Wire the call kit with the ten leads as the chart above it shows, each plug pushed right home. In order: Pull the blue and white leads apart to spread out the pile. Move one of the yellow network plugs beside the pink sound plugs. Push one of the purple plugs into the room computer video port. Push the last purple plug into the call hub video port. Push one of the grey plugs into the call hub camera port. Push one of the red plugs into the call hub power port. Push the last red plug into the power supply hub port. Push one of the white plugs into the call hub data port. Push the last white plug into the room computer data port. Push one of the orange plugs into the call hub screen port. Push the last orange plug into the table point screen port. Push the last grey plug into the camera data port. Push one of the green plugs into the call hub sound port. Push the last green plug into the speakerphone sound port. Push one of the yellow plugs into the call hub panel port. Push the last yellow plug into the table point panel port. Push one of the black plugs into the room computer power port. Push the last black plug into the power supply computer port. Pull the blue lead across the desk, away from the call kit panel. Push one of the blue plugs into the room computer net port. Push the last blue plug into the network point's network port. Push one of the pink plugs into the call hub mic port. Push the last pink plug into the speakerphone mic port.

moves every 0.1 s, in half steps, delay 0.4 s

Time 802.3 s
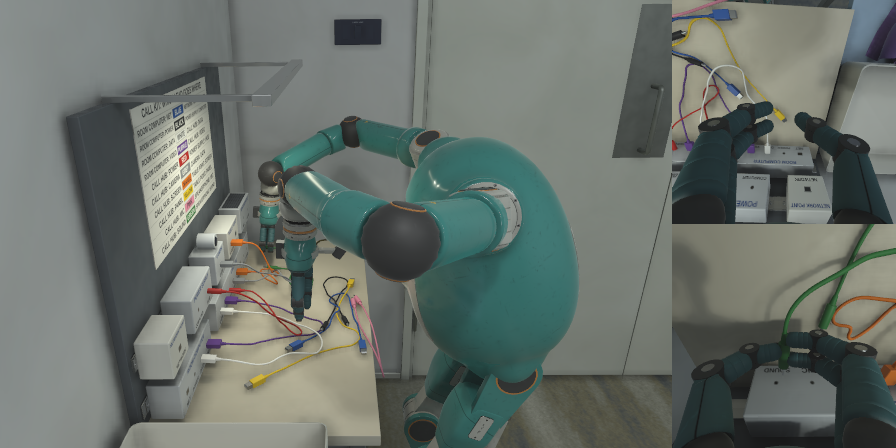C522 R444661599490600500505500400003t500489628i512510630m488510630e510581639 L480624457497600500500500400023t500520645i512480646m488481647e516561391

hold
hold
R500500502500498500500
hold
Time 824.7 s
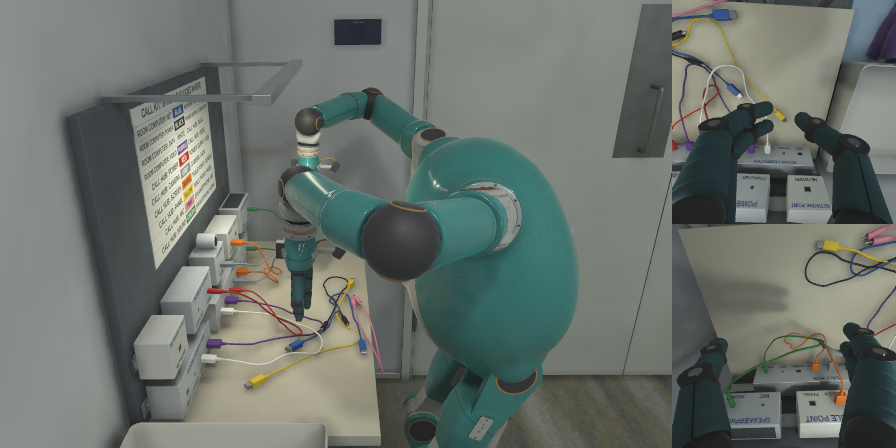C522 R478622585497600501499501400126t500426646i512573647m488573647e523561645 L480624457497600500500500400023t500520645i512480646m488481647e516561391

Rt500507500i500489500m500490500
Rt500505500i500488500m500489500
Rt500505500i500487500m500488500
Rt500506500i500488500m500489500
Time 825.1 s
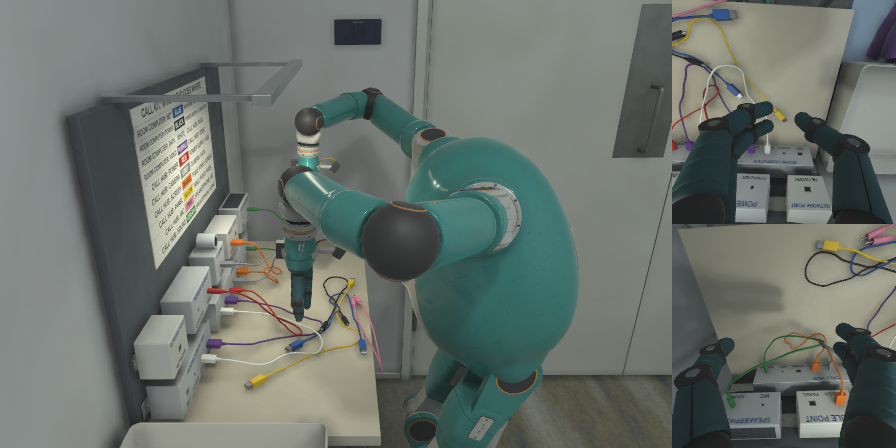C522 R478622585497600501499501400109t500436646i512562647m488563647e523561645 L480624457497600500500500400023t500520645i512480646m488481647e516561391

Rt500508500i500488500m500489500
Rt500509500i500488500m500488500
Rt500509500i500488500m500488500
Rt500509500i500488500m500488500
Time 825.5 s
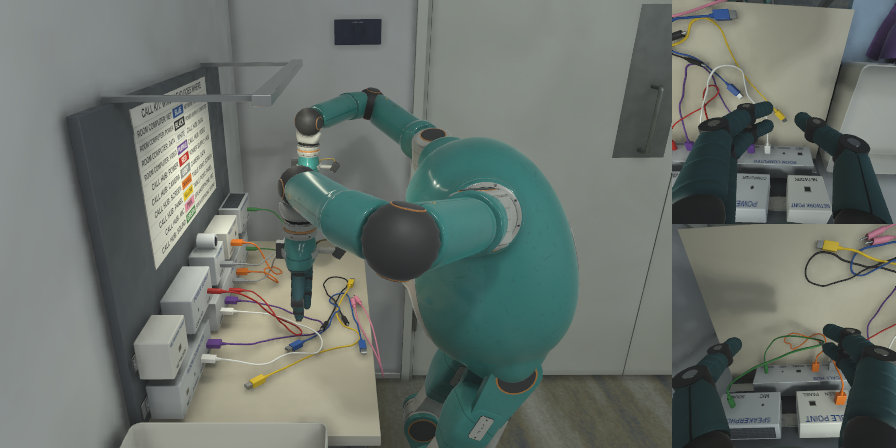C522 R478622585497600501499501400089t500444646i512548647m488550647e523561645 L480624457497600500500500400023t500520645i512480646m488481647e516561391

Rt500509500i500488500m500488500
Rt500511500i500488500m500488500
Rt500512500i500495500m500489500
Rt500512500i500495500m500494500
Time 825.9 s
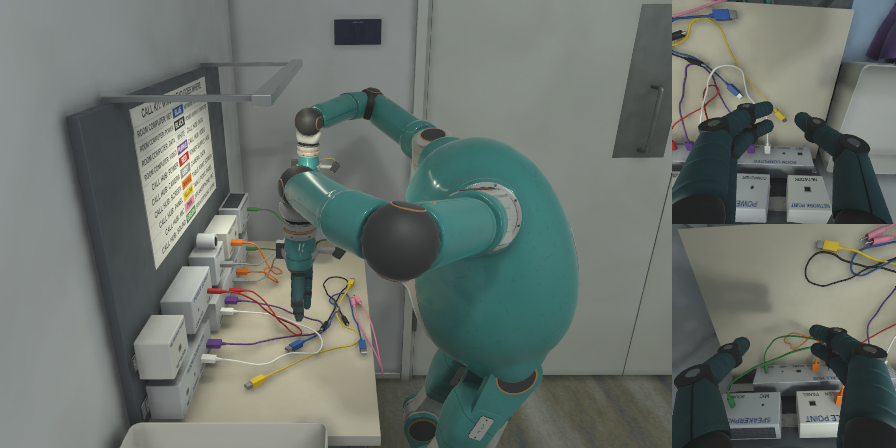C522 R478622585497600501499501400065t500454646i512534647m488537647e523561645 L480624457497600500500500400023t500520645i512480646m488481647e516561391

Rt500513500m500496500
Rt500504499i500496499m500496499
Rt500514495i500488496m500488496
Rt500503499i500499499m500498499
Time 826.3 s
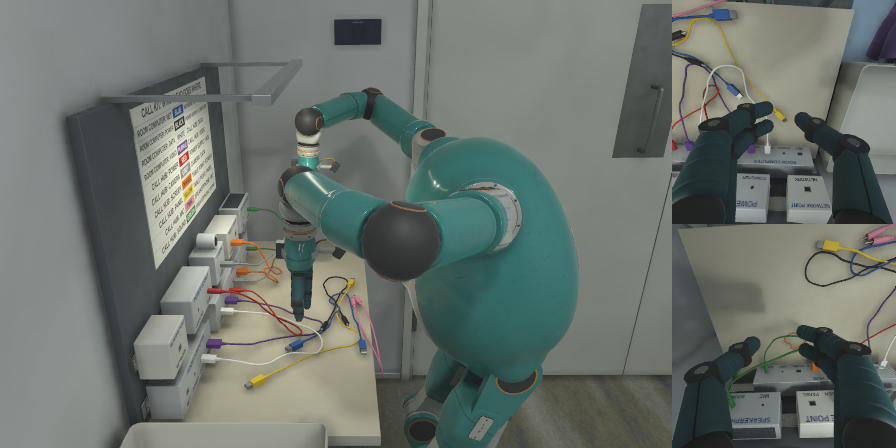C522 R478622585497600501499501400039t500466646i512521647m488523647e523561645 L480624457497600500500500400023t500520645i512480646m488481647e516561391

Rt500511497i500494498m500494498
Rt500498502i500506502m500506502
hold
hold
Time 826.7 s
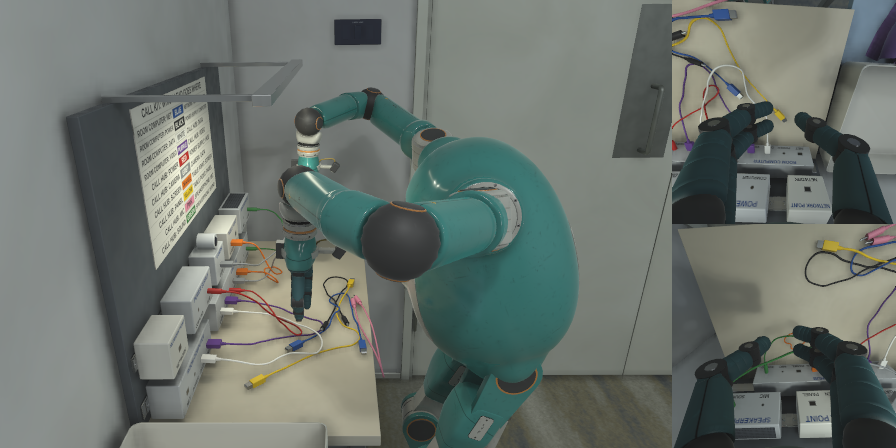C522 R478622585497600501499501400020t500478644i512516645m488516646e523561645 L480624457497600500500500400023t500520645i512480646m488481647e516561391

Rt500498501 B499501500
B494505500
B484513499
B474521498
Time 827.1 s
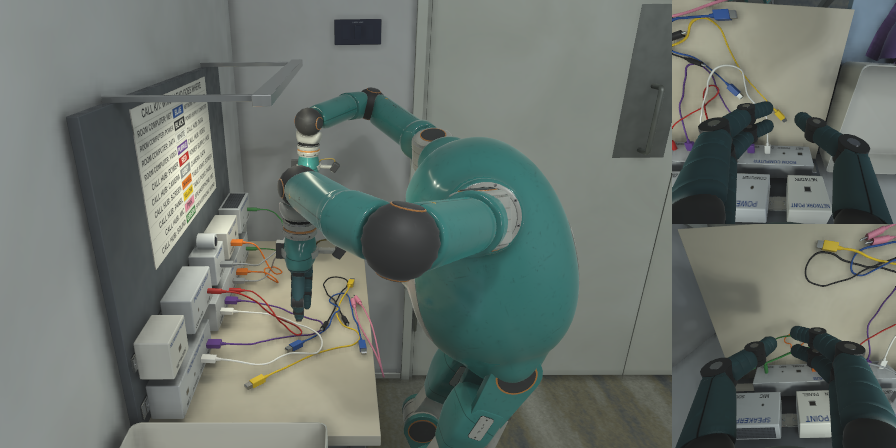C522 R478622585497600501499501400017t500482644i512516646m488516646e523561645 L480624457497600500500500400023t500520645i512480646m488481647e516561391

R508496494 B469525498
B470524498
B477519498
B489509499
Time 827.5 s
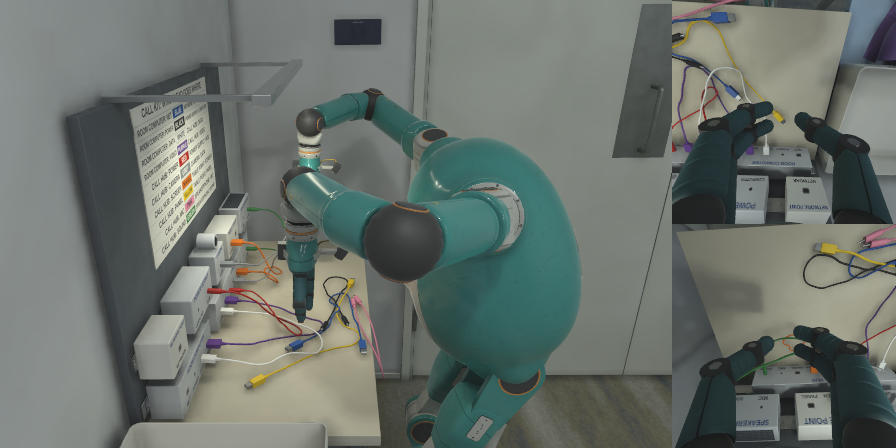C522 R480622583498600500499500400021t500480645i512518646m488518647e526561642 L482624455498600500500500400023t500520645i512480646m488481647e519561389

hold
hold
hold
hold
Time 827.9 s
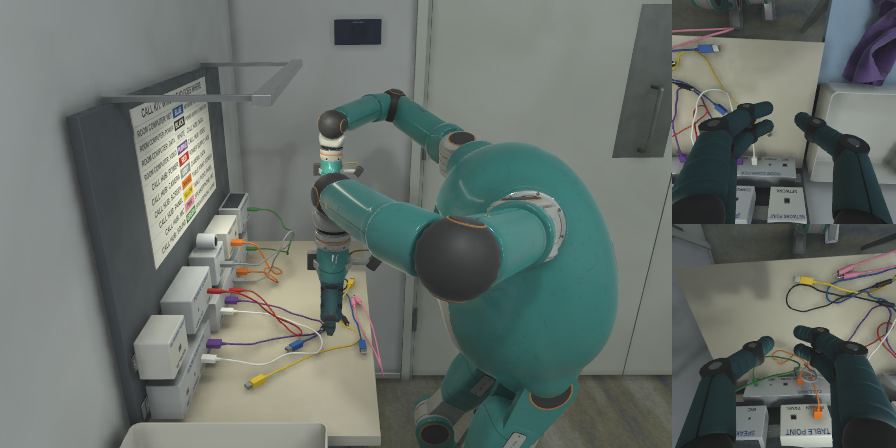C522 R494621572497600501498501400021t500480645i512518646m488518647e539561633 L495624444497600500499500400023t500520645i512480646m488481647e530561379

hold
hold
hold
hold
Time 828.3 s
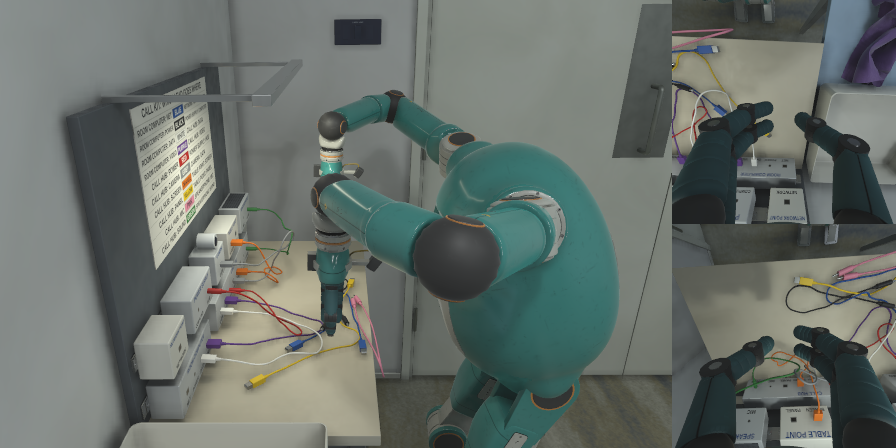C522 R493622573498600501498500400021t500480645i512518646m488518647e539561632 L494624445498600500499500400023t500520645i512480646m488481647e530561379

hold
R472488500500508500500
R444478499500520500500
R440488493500540500500
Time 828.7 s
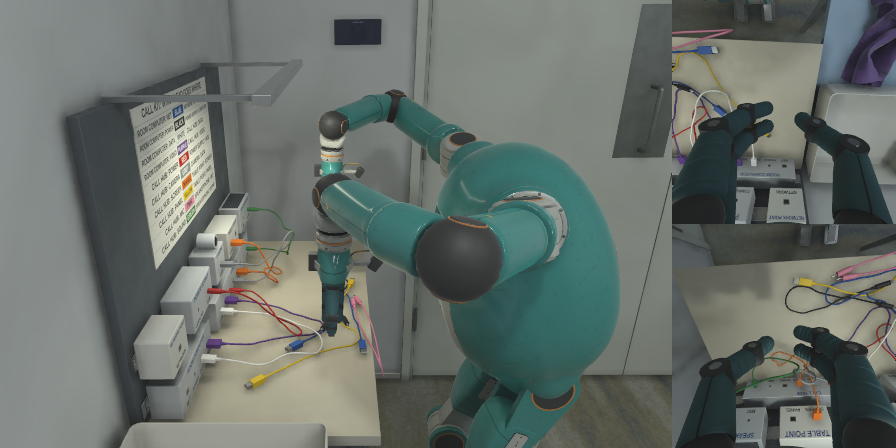C522 R493622573497600501498501400021t500480645i512518646m488518647e539561632 L495624445497600500499500400023t500520645i512480646m488481647e530561379

R454510487500556500500
R486534482500566500500
R516552478500568500500
R530562478500568502500
